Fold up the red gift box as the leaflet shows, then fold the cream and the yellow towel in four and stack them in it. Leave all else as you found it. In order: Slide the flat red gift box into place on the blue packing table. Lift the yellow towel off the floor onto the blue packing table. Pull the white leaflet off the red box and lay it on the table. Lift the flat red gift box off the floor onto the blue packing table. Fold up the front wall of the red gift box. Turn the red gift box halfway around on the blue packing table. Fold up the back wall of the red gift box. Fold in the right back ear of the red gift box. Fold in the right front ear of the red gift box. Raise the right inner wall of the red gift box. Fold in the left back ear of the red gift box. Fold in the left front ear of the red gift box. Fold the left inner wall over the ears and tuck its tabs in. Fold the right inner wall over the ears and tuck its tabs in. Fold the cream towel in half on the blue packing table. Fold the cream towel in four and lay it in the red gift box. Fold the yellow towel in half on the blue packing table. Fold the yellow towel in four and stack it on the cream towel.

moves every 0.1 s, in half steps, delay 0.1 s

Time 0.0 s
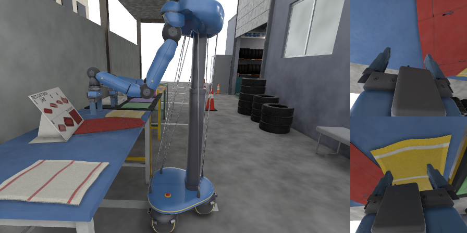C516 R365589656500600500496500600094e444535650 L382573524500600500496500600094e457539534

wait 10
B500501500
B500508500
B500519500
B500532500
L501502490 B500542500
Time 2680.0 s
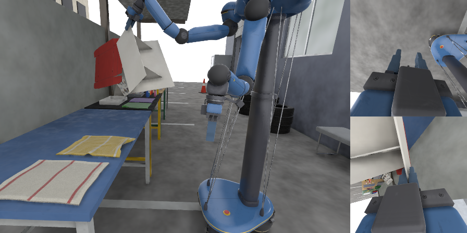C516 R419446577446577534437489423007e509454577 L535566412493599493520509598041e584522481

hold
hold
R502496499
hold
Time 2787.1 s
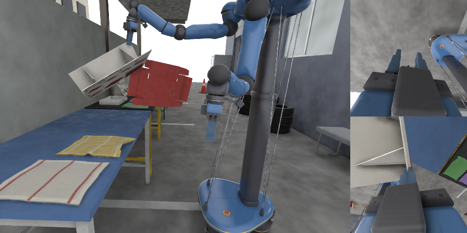C516 R423471566481598500458492590002e505446584 L535566412493599493520509598041e584522481

R503496501486556500500
R503496501497508502500
R502494499506462501500
R502496499512426500500
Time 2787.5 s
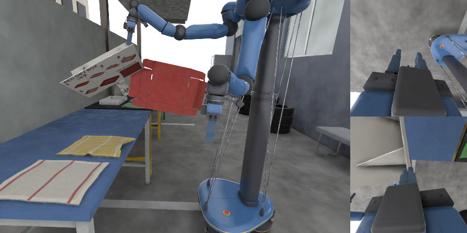C516 R423471566481598499467494594003e505447584 L535566412493599493520509598041e584522481

R501496502517404501500
R502496499519396504500
R502496499521396503500
R502498499520396502500
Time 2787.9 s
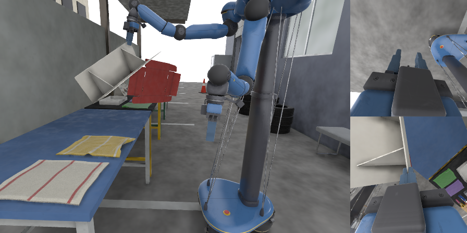C516 R423471566481598499416484552003e505447584 L535566412493599493520509598041e584522481

R503498501522394501500
R501496502521394503500
R502496499520394502500
R502496499520394502500
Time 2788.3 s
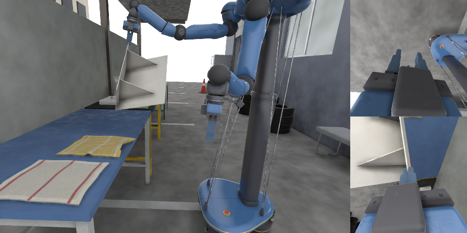C516 R423471566481598499409482462003e505447584 L535566412493599493520509598041e584522481

R503496501520398502500
R501496502517418501500
R503496501512446500500
R503496501503492501500
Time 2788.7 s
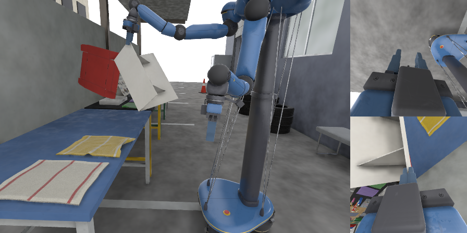C516 R423471566481598499449490414003e505447584 L535566412493599493520509598041e584522481

R502496499494538502500
R503498501488576500500
R503496501483594499500
R503496501481602500500
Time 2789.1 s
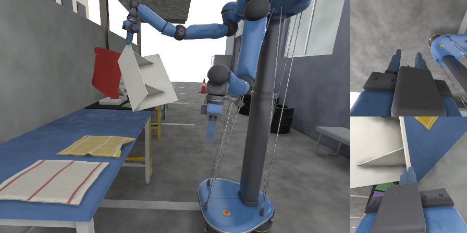C516 R423471566481598499415483450003e505447584 L535566412493599493520509598041e584522481

R501496502481604500500
R503498501482604497500
R503496501480604498500
R502496499480606498500
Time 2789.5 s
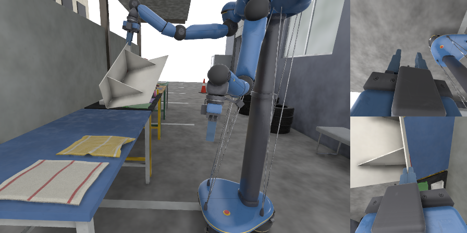C516 R423471566481598500406482529003e505447584 L535566412493599493520509598041e584522481

R502496499480606498500
R503496501478604499500
R503496501478600499500
R503496501480582498500
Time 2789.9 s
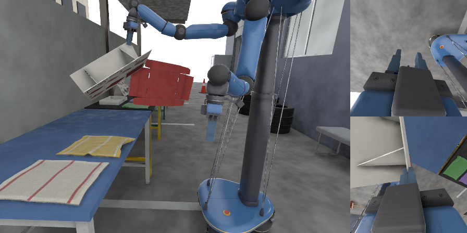C516 R423471566481598500458492590003e505446584 L535566412493599493520509598041e584522481

R503496501487554499500
R500496500496508500500
R502496499506462501500
R502496499511426502500
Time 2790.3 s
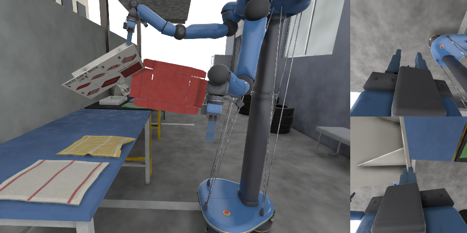C516 R423471566481598500466494594003e505446584 L535566412493599493520509598041e584522481

R503496501515406502500
R503496501520398502500
R503496501521396503500
R502496499520394502500
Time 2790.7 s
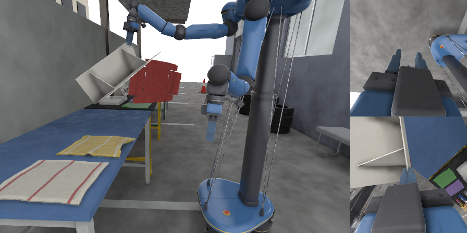C516 R424471566481598499411483543003e505447584 L535566412493599493520509598041e584522481

R500498500520394502500
R501498502522394501500
R503496501521394503500
R502494499521394503500
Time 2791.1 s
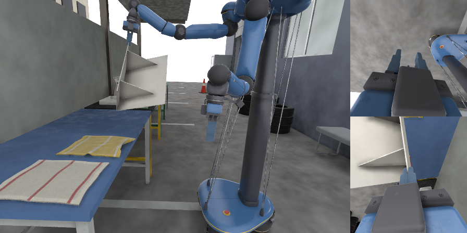C516 R423471566482598499406482472003e505446584 L535566412493599493520509598041e584522481

R502496499520400502500
R503496501517418501500
R502496499510444501500
R500496500500492500500
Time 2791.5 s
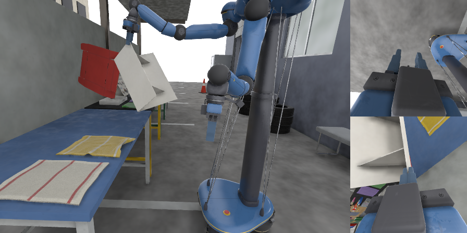C516 R424471566481598499446489416003e505447584 L535566412493599493520509598041e584522481

R501498502494540499500
R503496501488574500500
R503496501484594501500
R503496501483604499500
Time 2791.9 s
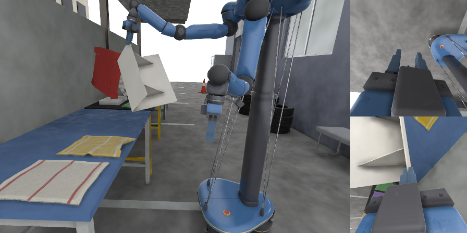C516 R423471566480598499415483450003e505447584 L535566412493599493520509598041e584522481

R503498501482604497500
R503496501480604498500
R503496501480604498500
R503496501480604498500
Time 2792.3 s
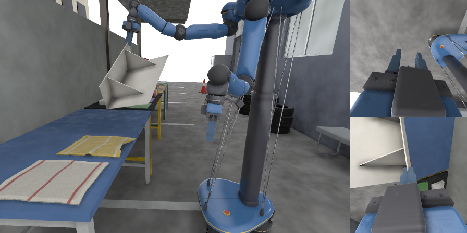C516 R423471566480598499406482530003e505447584 L535566412493599493520509598041e584522481

R503498501480604498500
R503496501480604498500
R503496501480602498500
R503496498480584498500
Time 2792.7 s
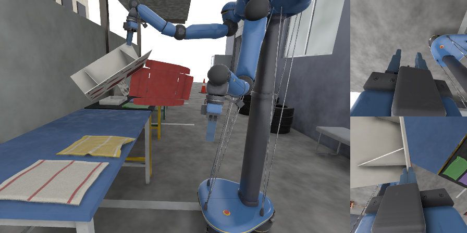C516 R423471566481598501458491590003e505446584 L535566412493599493520509598041e584522481

R502496499486554500500
R501496502496506500500
R501496502506462501500
R503496501513426501500
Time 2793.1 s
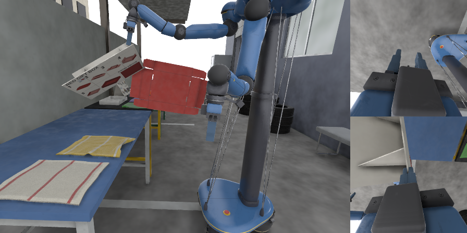C516 R423471566482598499467495594003e505446584 L535566412493599493520509598041e584522481

R503494501518404503500
R502496499520398502500
R502496499520396502500
R502496499520396502500
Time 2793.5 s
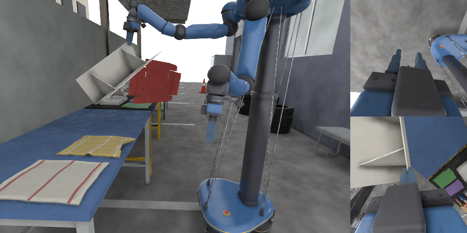C516 R423471566481598499411483542003e505446584 L535566412493599493520509598041e584522481

R503496501520396502500
R501496502520396502500
R500496500518400503500
R502496499515418502500
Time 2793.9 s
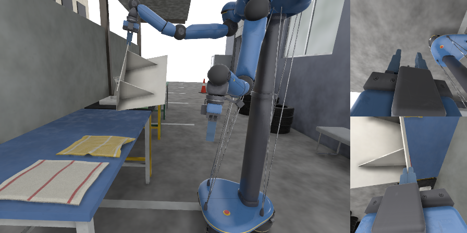C516 R423471566481598499409482463003e505446584 L535566412493599493520509598041e584522481

R503498501510442501500
R503498501506470501500
hold
R502496499502500499500
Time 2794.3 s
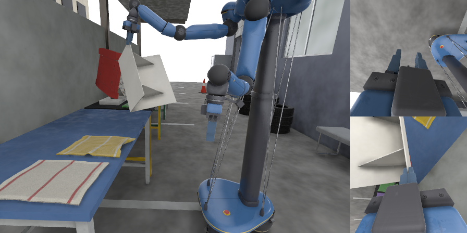C516 R423471566480598499423484438002e505447584 L535566412493599493520509598041e584522481

hold
R503496501
hold
R503496501503500501500
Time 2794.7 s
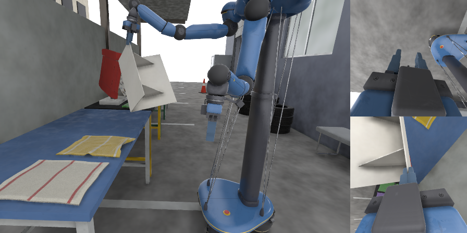C516 R423471566481598499423484438002e505447584 L535566412493599493520509598041e584522481

hold
hold
R503496501500498500500
hold
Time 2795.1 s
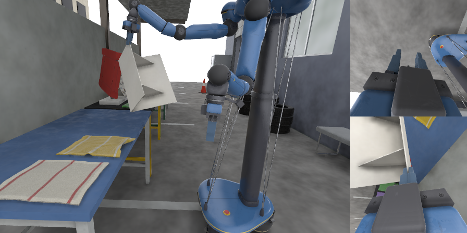C516 R423471566481598499423485438002e505447584 L535566412493599493520509598041e584522481

hold
hold
hold
hold
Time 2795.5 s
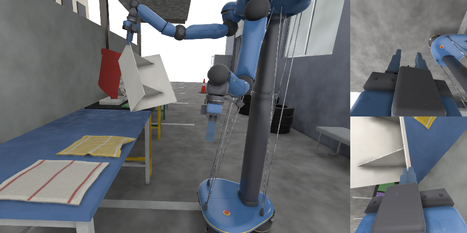C516 R423471566481598499423485438002e505447584 L535566412493599493520509598041e584522481

R502498499500502500500 L489494505500504504519
R500498500500506500500 L475490509501510509500
R501498502500508500500 L464488514499514510500
R503496501500512500500 L459486517500516512500
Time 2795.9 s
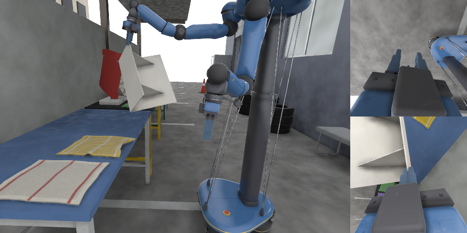C516 R423471566481598499421484441002e505447584 L530565413487599493526510596050e584522481

R503496501499516498500 L453484520501518513500
R503496501497518499500 L452482521500518514500
R503496501497520499500 L449480525501520516500
R503496501497524499500 L447478529501520516500
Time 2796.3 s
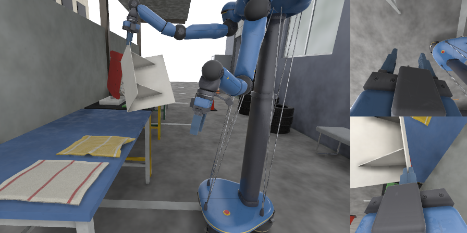C516 R423471566481598499413483453002e505446584 L519561418476597496538513592060e582522481

R503496501496526500500 L443474534502522518500
R500496500496528500500 L443472536500524519500
R501496502496530500500 L442472539500524519500
R503496501494532499500 L441470545501524521500
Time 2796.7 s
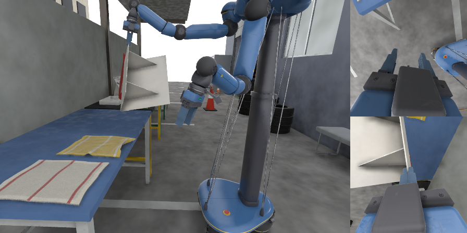C516 R423471566481598499405481474002e505447584 L506555426463593502551519584060e581522482

R503496501494534499500 L440464547502526522500
R503496501494534499500 L442462551502526522500
R503496501494534499500 L444462554502526522500
R503496501494534499500 L445460559501528523500
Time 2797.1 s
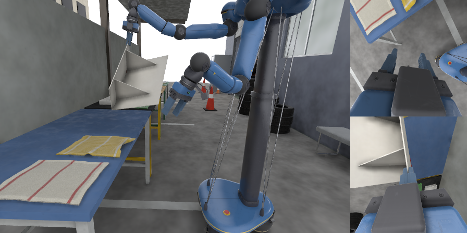C516 R423471566482598500402482501002e505446584 L493547438450586512563527573060e579521482

R503496501496532500500 L446456560501528523500
R503496501493532500500 L451454564502526522500
R502496499493532500500 L455452567503526524500
R503496501494530499500 L457450567502528525500
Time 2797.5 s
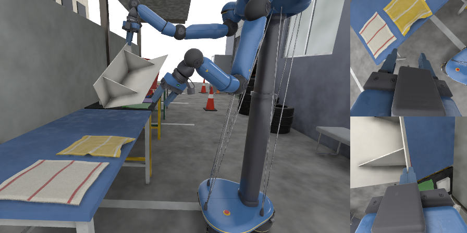C516 R423471566481598499406482528002e505446584 L482537452439576524571538559060e577521483

R503498501496526498500 L462452567502526522500
R503496501494524499500 L466450569503526524500
R503496501496522500500 L470448569503526524500
R503496501496518500500 L475450568503524524500
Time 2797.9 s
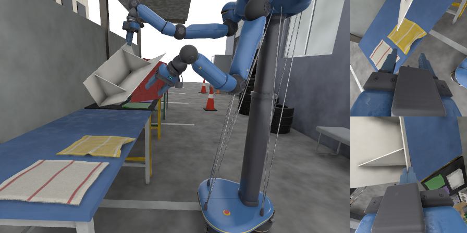C516 R423471566481598500412483544002e505446584 L474528465434565536574549546060e575521484

R502496499497514499500 L479452568504524521500
R502496499497512499500 L482452566504524521500
R503496501497508499500 L487452562504522521500
R504496500497504499500 L491452560506520520500
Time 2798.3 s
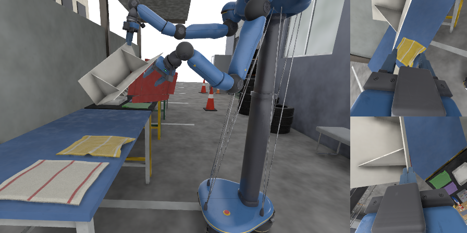C516 R423471566481598500418484555002e505446584 L469516482432552552572561533060e573521486

L494454558505518518500
L496456557505518518500
L499460550505518518500
L501462547505516516500
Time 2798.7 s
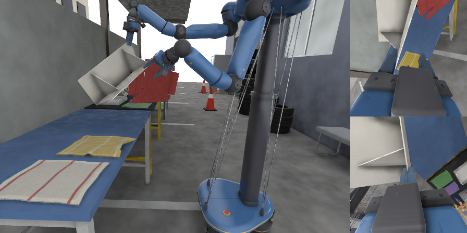C516 R423471566481598500418485555002e505446584 L468507494433541563567570526060e572520487

R502498499498502501500 L502464544504514514500
L502466541504514514500
L504470536503512512500
R503496501 L504476533504510510500
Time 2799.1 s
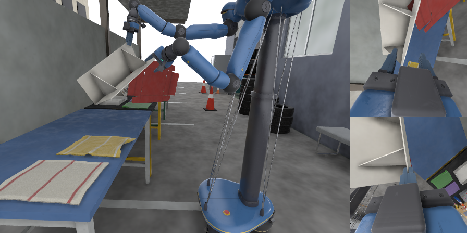C516 R423471566481598499419484556002e505447584 L468500502436533570562575522060e571520488

L493490533502506506500
L476506534
L466514540
L464518544
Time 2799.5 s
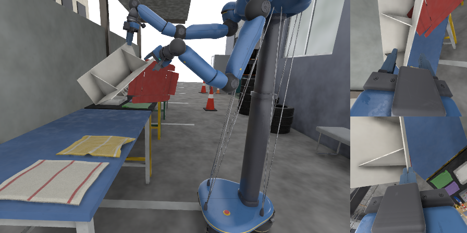C516 R424471566481598499418484556002e505447584 L464500511438530572560577520060e568520490

L464518544
L465516541
L469514536
L475512532
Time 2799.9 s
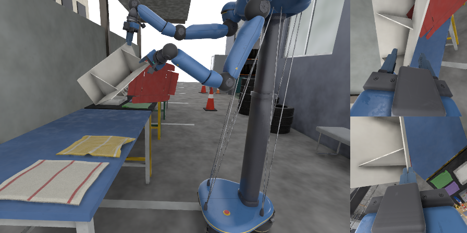C516 R423471566481598499418485556002e505447584 L456504520438530572560577520060e564518492

L482508523
L488506515
L495502508
hold
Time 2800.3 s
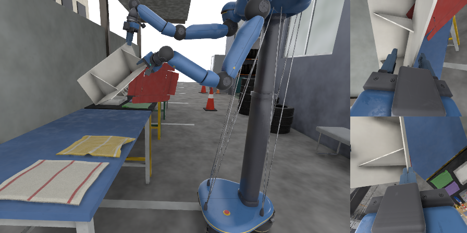C516 R423471566481598499418485556002e505447584 L452506524438530572560577520060e562518493

hold
hold
hold
L502500499
L503500498
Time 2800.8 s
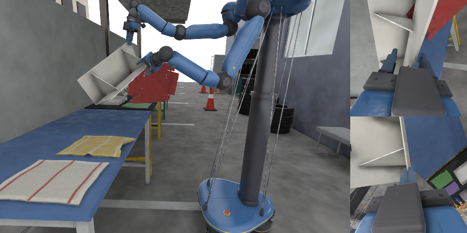C516 R423471566481598499418484556002e505447584 L452505524437530572560577520060e562518493

hold
L502498499
hold
hold
hold
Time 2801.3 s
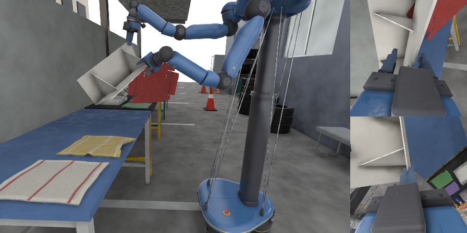C516 R423471566481598499418484556002e505447584 L452506524437530572560577520060e563518493

hold
hold
hold
hold
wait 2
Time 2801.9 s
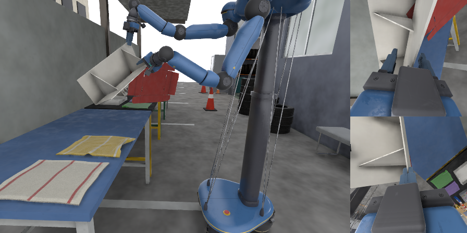C516 R423471566481598499418484556002e505447584 L452506524437530572560577520060e563518493

hold
hold
hold
hold
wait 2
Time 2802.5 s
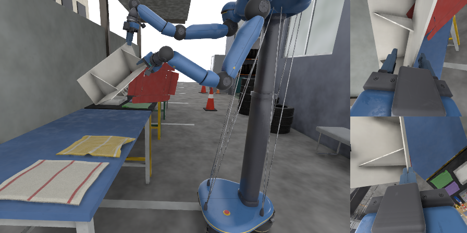C516 R423471566481598499418484556002e505447584 L452506524437530572560577520060e563518493

hold
hold
hold
hold
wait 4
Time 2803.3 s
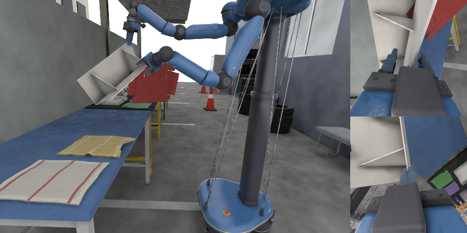C516 R423471566481598499418485556002e505447584 L452506524437530572560577520060e563518493

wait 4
L499500503500500500460
L497502507500500500460
L497500507500500500460
L499498503500500500460
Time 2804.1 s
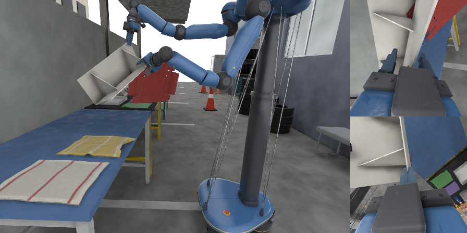C516 R423471566481598499418484556002e505447584 L452506525438530572560577520050e562518493

L502498499501500502460
L502500499501500502472
L503500501500500500500
hold
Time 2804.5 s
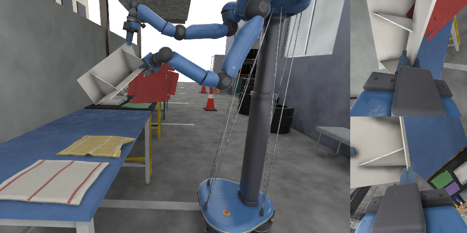C516 R423471566481598499419484556002e505447584 L452506525438530572560577520008e562518493

hold
L500496500
hold
hold
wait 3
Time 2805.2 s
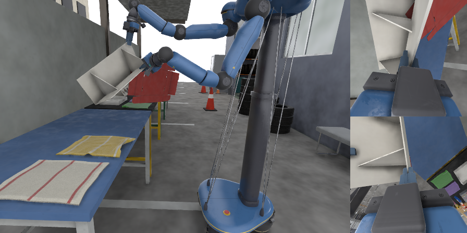C516 R423471566481598499419485556002e505447584 L452506525438530572560578519008e562518493

B493500500
B478500500
B463500500
B454500500
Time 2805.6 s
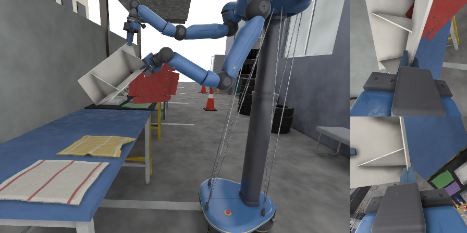C516 R426472566482598499419485556002e513447585 L455508525438531572561577519008e571518494

B453500500
B460500501
B476500501
hold
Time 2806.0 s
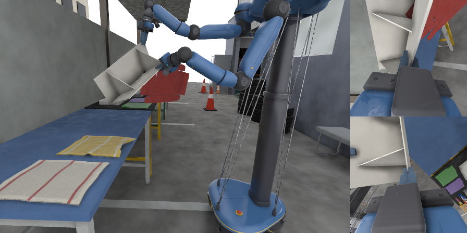C516 R452468567480598499419484556002e531447585 L480504526437529572559578519008e588518494

hold
hold
hold
hold
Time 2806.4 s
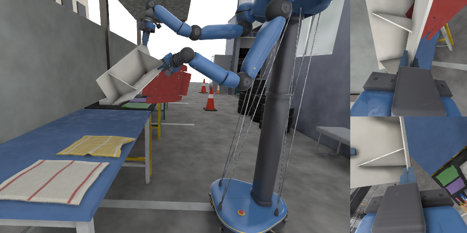C516 R447472567481598499419485556002e530447585 L476507525438531572560577519008e587518494

hold
hold
hold
hold
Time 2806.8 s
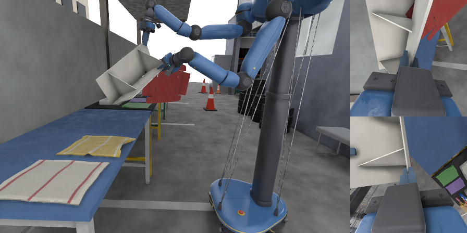C516 R450469567480598499419484556002e530447585 L479505526437530572560578519008e588518494

hold
R491502501499500498500 L493504500500500500500 B500500500
hold
hold
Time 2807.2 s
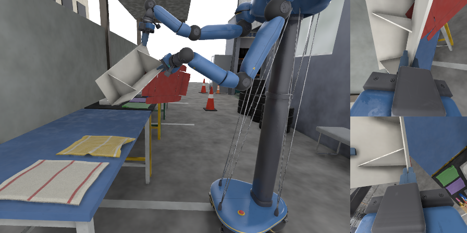C516 R447472567482598499419485556002e530446585 L476507525438531572560577519008e587518494

hold
hold
hold
hold
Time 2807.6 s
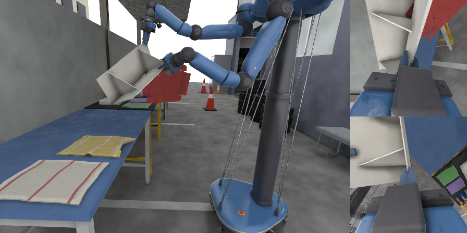C516 R450470567481598499419485556002e530446585 L478506526437530572560578519008e588518494

R497500499
hold
hold
hold
